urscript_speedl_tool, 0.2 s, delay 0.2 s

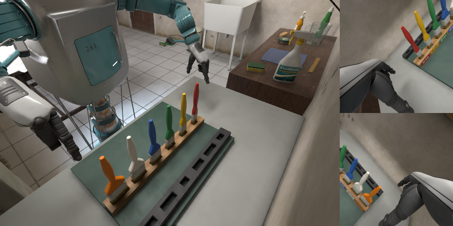R -221 264 214, 5 100 -3, 86 -6 -51, 71, tips 15 -12 123, 15 105 124, 6 43 74. L 113 404 691, 0 100 0, -65 0 76, 71, tips 15 12 123, 15 -103 125, 6 -44 74. Base. Camera 562, -2 67 75, 100 3 0

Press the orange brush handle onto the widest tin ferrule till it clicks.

halt
